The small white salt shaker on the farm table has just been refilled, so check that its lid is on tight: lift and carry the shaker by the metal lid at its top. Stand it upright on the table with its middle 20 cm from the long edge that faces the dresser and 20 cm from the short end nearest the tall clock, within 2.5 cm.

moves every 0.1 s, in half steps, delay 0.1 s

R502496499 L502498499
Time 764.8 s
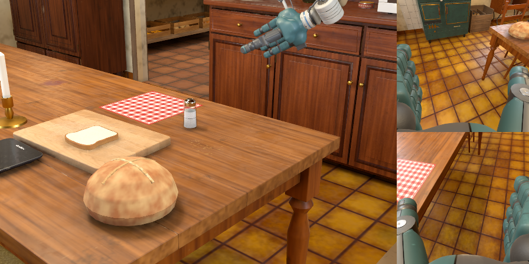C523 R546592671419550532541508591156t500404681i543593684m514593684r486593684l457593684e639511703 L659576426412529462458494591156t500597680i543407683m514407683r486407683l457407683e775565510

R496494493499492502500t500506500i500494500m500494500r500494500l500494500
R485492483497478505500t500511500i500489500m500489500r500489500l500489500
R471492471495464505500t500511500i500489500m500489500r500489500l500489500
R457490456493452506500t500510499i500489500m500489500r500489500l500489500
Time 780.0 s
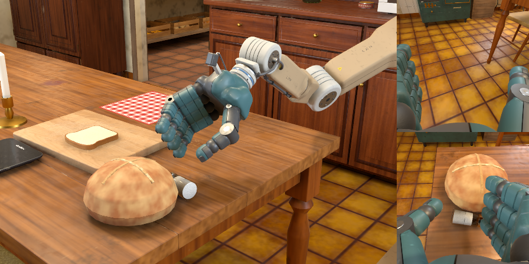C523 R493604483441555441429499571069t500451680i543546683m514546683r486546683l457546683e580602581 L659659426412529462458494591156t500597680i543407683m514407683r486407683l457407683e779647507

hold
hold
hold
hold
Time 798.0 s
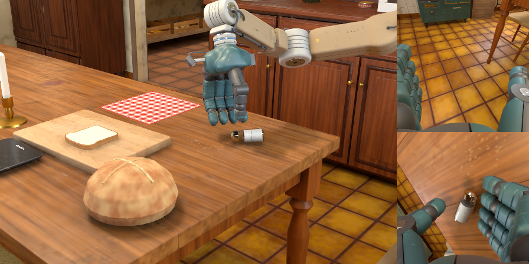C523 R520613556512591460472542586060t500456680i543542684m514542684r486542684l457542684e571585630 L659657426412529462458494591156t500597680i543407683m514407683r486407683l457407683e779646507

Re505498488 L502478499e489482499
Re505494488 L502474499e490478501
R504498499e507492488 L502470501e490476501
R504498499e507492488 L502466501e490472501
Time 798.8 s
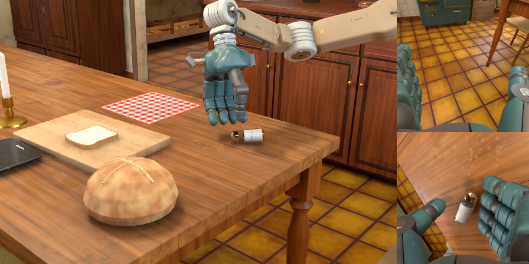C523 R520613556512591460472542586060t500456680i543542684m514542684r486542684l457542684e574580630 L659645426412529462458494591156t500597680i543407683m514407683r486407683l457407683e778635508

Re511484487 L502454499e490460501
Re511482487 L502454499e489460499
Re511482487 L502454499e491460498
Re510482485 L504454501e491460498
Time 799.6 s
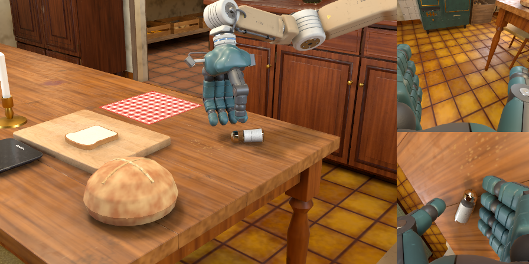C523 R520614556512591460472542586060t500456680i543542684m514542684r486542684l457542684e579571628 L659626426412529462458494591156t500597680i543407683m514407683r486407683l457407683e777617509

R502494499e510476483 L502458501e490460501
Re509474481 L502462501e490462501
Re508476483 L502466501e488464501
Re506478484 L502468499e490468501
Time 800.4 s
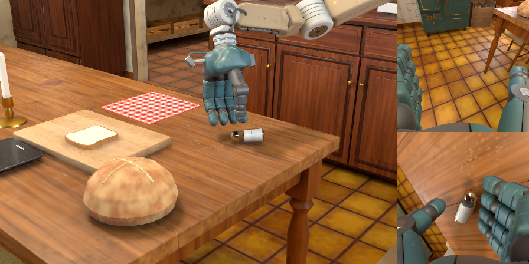C523 R520613556512591460472542587060t500456680i543542684m514542684r486542684l457542684e583562626 L659613426412529462458494591156t500597680i543407683m514407683r486407683l457407683e776602510

L502488501e493492498
hold
hold
hold
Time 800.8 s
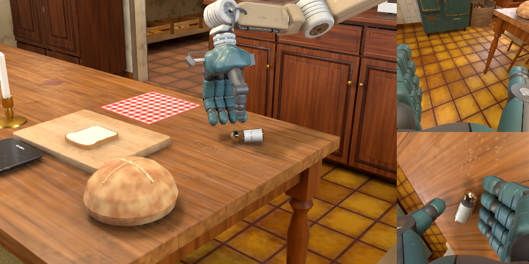C523 R520613556512591460472541587060t500456680i543542684m514542684r486542684l457542684e583560625 L659611426412529462458494591156t500597680i543407683m514407683r486407683l457407683e776600510

hold
R503498497507500502500t500502500i500498500m500498500r500498500l500498500
R505504495516500504500t500505500i500495500m500495500r500495500l500495500
R506510490524502504500
R506516490530502504500i500499500m500499500r500499500l500499500
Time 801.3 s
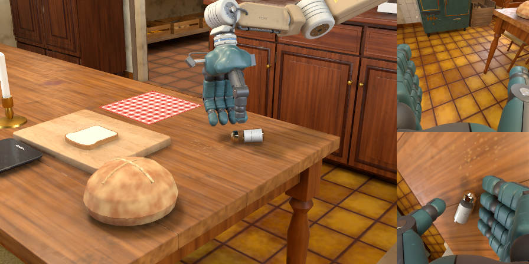C523 R520614555511593465472537589058t500457680i543540684m514540684r486540684l457540684e583561622 L659611426412529462458494591156t500597680i543407683m514407683r486407683l457407683e776600510

R506516490533502505500t500511498i500496499m500496499r500496499l500496499
R504516493535500505500t500503500i500498500m500498500r500498500l500498500
R504516493533500505500t500499500
R504516493531502506500t500497500
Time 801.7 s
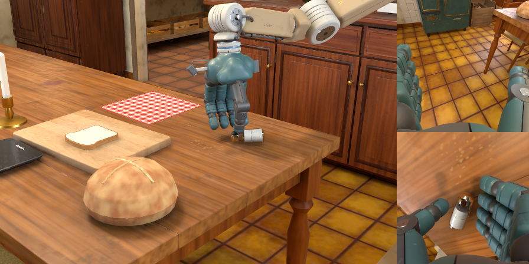C523 R520619554508599487472514595047t500464680i543536683m514536683r486536683l457536683e583561609 L659611426412529462458494591156t500597680i543407683m514407683r486407683l457407683e776600510

R505518496522502504500t500497500
R506520498511500503500
R504518501
R502510501
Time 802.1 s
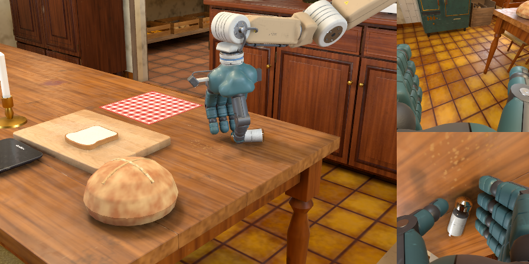C523 R520624553505600503472498596049t500461680i543536683m514536683r486536683l457536683e585561599 L659611426412529462458494591156t500597680i543407683m514407683r486407683l457407683e776600510

R502502501
hold
hold
hold
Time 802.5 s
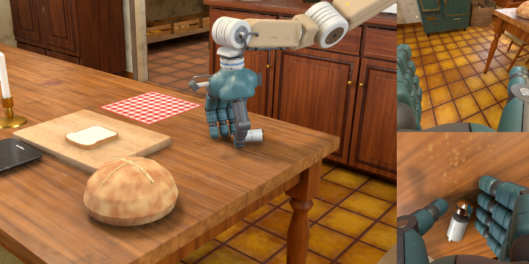C523 R520626553505600503472498596049t500461680i543536683m514536683r486536683l457536683e586562598 L659611426412529462458494591156t500597680i543407683m514407683r486407683l457407683e776600510

R503498503t500505500i500494500m500494500r500494500l500494500
R503500503t500511500i500489500m500489500r500489500l500489500
R503502503t500512500i500488500m500488500r500488500l500488500
R503502503t500512500i500488500m500488500r500488500l500488500
Rt500512500i500490500m500490500r500490500l500490500
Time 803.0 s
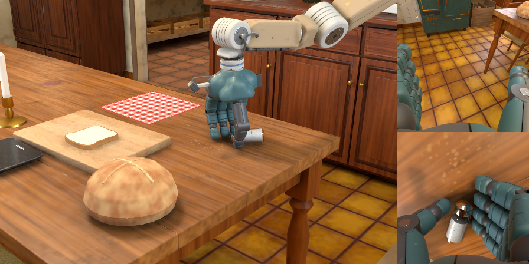C523 R520627553505600504472498596035t500467680i543528684m514528684r486528684l457528684e586562598 L659611426412529462458494591156t500597680i543407683m514407683r486407683l457407683e776600510

Rt500499500i500495500m500495500r500499500l500495500
Rt500501500i500498500m500498500r500499500l500498500
Rt500510496i500496498m500496498r500496498l500496498
Rt500521493i500493497m500492497r500492497l500492497
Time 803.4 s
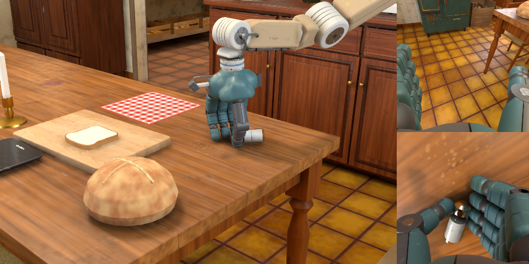C523 R520626553504600504472498596027t500469681i543522684m514522684r486522684l457522684e586562599 L659611426412529462458494591156t500597680i543407683m514407683r486407683l457407683e776600510

Rt500527489i500489496m500489496r500489496l500489496
hold
hold
R506492500498498501500t500524491
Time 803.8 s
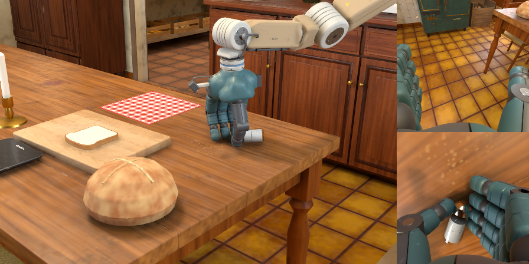C523 R520627553504600504472497596024t500473680i543522684m514522684r486522684l457522684e586562599 L659611426412529462458494591156t500597680i543407683m514407683r486407683l457407683e776600510

R506484500497496503500
R505478503492492510500
R505478503490486517500
R507480504487482520500
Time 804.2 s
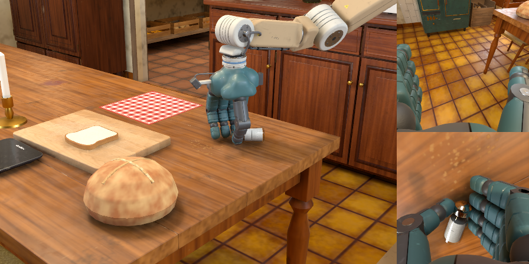C523 R520625553500600501469499595023t500473680i543522684m514522684r486522684l457522684e586565603 L659611426412529462458494591156t500597680i543407683m514407683r486407683l457407683e776600510

R507480502484482523500
R507480504482480526500
R509480502482480526500
R507480504484480525500
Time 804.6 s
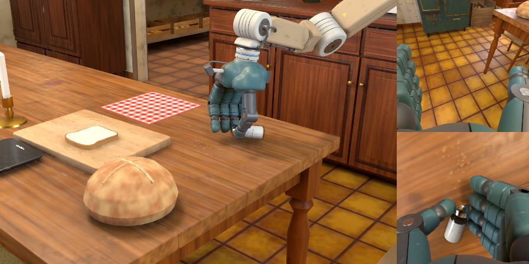C523 R521621554483598489456502590023t500473680i543522684m514522684r486522684l457522684e590573618 L659611426412529462458494591156t500597680i543407683m514407683r486407683l457407683e776600510

R507482504484480525500
R505482505482480526500
R507482502482480526500
R505482505484480525500
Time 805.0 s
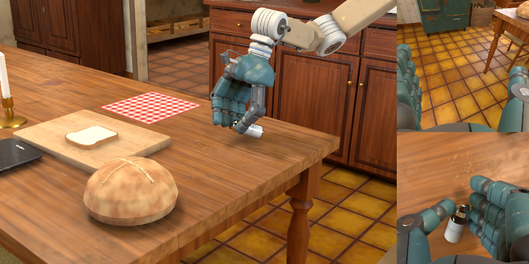C523 R522618554467591474443503582023t500473680i543522684m514522684r486522684l457522684e595576634 L659611426412529462458494591156t500597680i543407683m514407683r486407683l457407683e776600510

R505482505484480525500
R505482505482480526500
R505482505482480526500
R505484505482482526500
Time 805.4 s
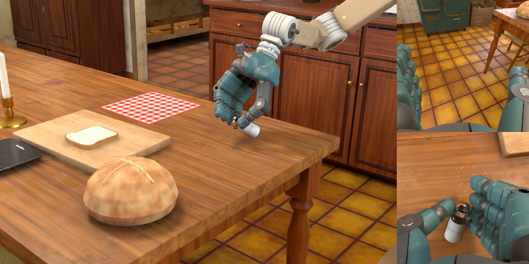C523 R522615554455579458431500572023t500473680i543522684m514522684r486522684l457522684e600576648 L659611426412529462458494591156t500597680i543407683m514407683r486407683l457407683e776600510

R505484503483482528500
R505484503485480527500
R504482505485480527500
R504484505482480526500
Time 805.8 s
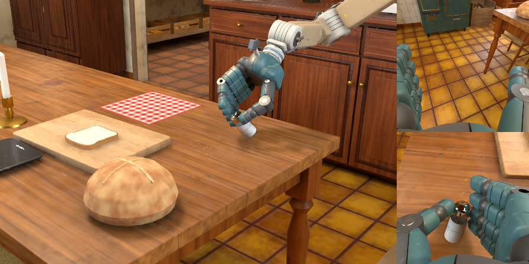C523 R522612555449563442422493562023t500473680i543522684m514522684r486522684l457522684e605574660 L659611426412529462458494591156t500597680i543407683m514407683r486407683l457407683e776600510

R504486505482480526500
R503484503483480528500
R503484503484480525500
R501492504487484522500
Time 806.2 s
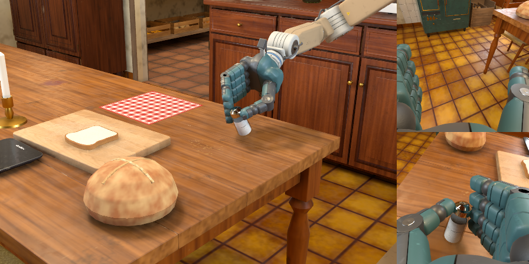C523 R523609555448545427415484550023t500473680i543522684m514522684r486522684l457522684e610573667 L659611426412529462458494591156t500597680i543407683m514407683r486407683l457407683e776600510

R499498504489488520500
R501504502491490513500
R501510502494494508500
R502506499
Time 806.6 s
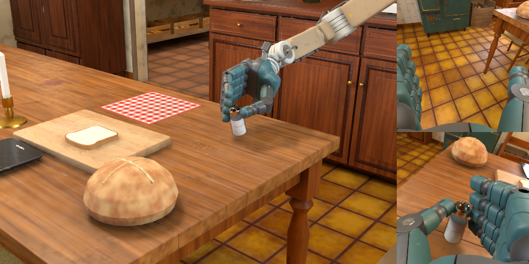C523 R522609556451531419413477544023t500473680i543522684m514522684r486522684l457522684e612575668 L659611426412529462458494591156t500597680i543407683m514407683r486407683l457407683e775600510

hold
hold
hold
hold
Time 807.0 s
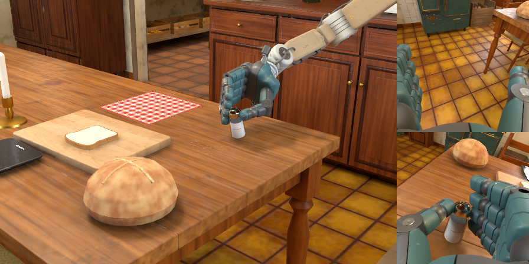C523 R522610556451530418413476543023t500473680i543522684m514522684r486522684l457522684e613576667 L659611426412529462458494591156t500597680i543407683m514407683r486407683l457407683e775600510

Rt500523491r500488495
R502496499
hold
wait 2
R502498501499504502500
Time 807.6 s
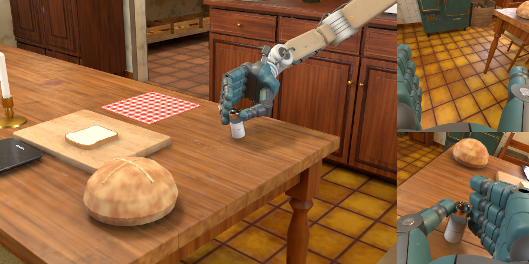C523 R522610556451530418413476543023t500473680i543522684m514522684r486522684l457522684e613576667 L659611426412529462458494591156t500597680i543407683m514407683r486407683l457407683e775600510

R503500503497508503500
R504502507495512504500
R504502507495512504500
R505504505497508503500
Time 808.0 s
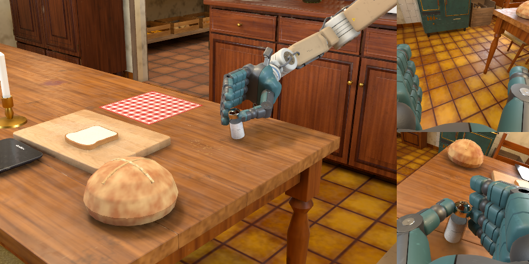C523 R522611557445526421417475549023t500473680i543522684m514522684r486522684l457522684e615578667 L659611426412529462458494591156t500597680i543407683m514407683r486407683l457407683e775600510

R502502501
R502502501
R502502499
R502496499
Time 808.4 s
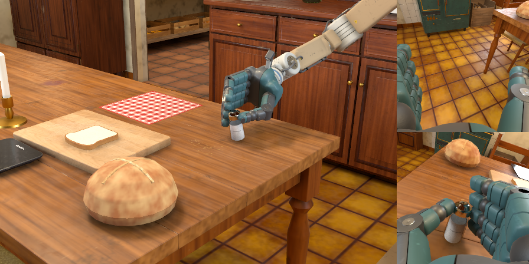C523 R522612557443525422418475551023t500473680i543522684m514522684r486522684l457522684e618580666 L659611426412529462458494591156t500597680i543407683m514407683r486407683l457407683e775600510

R502494501500500500500
hold
hold
hold
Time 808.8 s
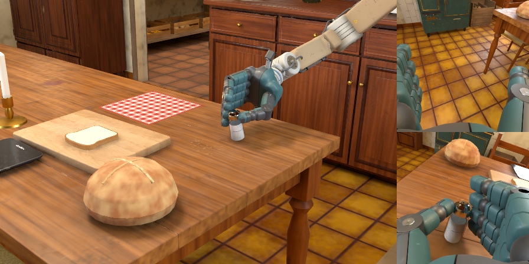C523 R522612557443525422418475551023t500473680i543522684m514522684r486522684l457522684e618580666 L659611426412529462458494591156t500597680i543407683m514407683r486407683l457407683e775600510

hold
Rt500522492
R502498499t500511497i500495498m500495498r500494498l500495498
Rt500499500i500501500m500501500r500501500l500501500
hold
Rt500498500i500502500m500502500r500502500l500502500
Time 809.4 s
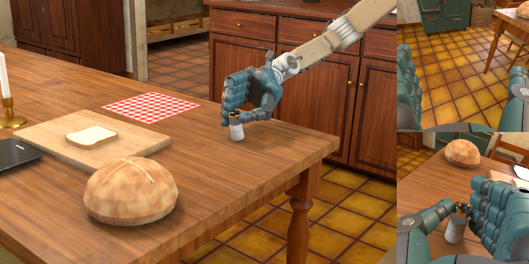C523 R522612557443525421418475551026t500471680i543523684m514523684r486523684l457523684e618581666 L659611426412529462458494591156t500597680i543407683m514407683r486407683l457407683e775600510

R502496501t500498500i500502500m500502500r500502500l500502500
Rt500497500i500503500m500503500r500503500l500503500
R502494501t500490500i500510500m500510500r500511500l500510500
R502492499t500484500i500515500m500515500r500517500l500515500
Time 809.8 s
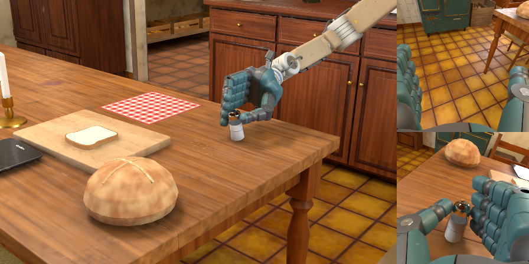C523 R522613557443525422418475551031t500469680i543526684m514526684r486526684l457526684e618580666 L659611426412529462458494591156t500597680i543407683m514407683r486407683l457407683e775600510

R504486499502500499500t500481500i500518499m500518499r500519499l500518499
R504478499505500496500t500480500i500519499m500519499r500519499l500519499
R504468501510500493500t500483500i500516499m500516499r500516499l500516499
R505458505514500490500t500489500
